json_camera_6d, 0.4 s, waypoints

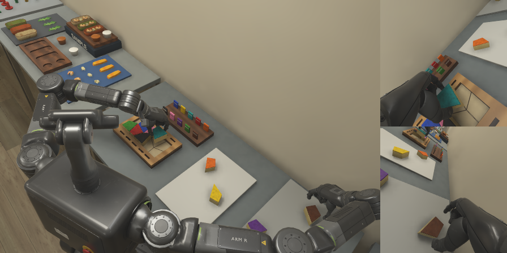R 458 289 1013, -6 68 73, -39 -69 61, 48, tips 15 4 125, 15 90 125, 6 44 74, -10 41 66, -22 39 60. L -135 21 1207, -6 69 72, -88 31 -36, 28, tips 15 -17 124, 15 -76 126, 6 -45 63, -10 -43 56, -22 -41 51. Base. Camera 986, 6 -69 -73
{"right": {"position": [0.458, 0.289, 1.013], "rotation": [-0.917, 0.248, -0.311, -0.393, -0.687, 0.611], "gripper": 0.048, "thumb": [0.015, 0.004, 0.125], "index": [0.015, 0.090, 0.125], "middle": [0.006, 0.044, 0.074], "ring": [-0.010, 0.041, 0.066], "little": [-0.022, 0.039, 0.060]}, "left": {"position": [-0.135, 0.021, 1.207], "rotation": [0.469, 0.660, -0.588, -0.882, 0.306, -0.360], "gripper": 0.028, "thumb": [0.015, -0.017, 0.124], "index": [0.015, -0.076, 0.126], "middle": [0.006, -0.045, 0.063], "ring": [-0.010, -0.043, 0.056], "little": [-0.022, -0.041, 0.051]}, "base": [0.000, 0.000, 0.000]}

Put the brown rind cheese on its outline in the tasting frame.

{"right": {"position": [0.458, 0.289, 1.013], "rotation": [-0.917, 0.248, -0.312, -0.393, -0.687, 0.611], "gripper": 0.048, "thumb": [0.015, 0.003, 0.125], "index": [0.015, 0.090, 0.125], "middle": [0.006, 0.044, 0.074], "ring": [-0.010, 0.041, 0.066], "little": [-0.022, 0.039, 0.060]}, "left": {"position": [-0.141, 0.016, 1.218], "rotation": [0.499, 0.649, -0.574, -0.865, 0.328, -0.381], "gripper": 0.013, "thumb": [0.016, -0.027, 0.123], "index": [0.016, -0.065, 0.123], "middle": [0.006, -0.045, 0.063], "ring": [-0.010, -0.044, 0.056], "little": [-0.021, -0.040, 0.052]}, "base": [0.000, 0.000, 0.000]}
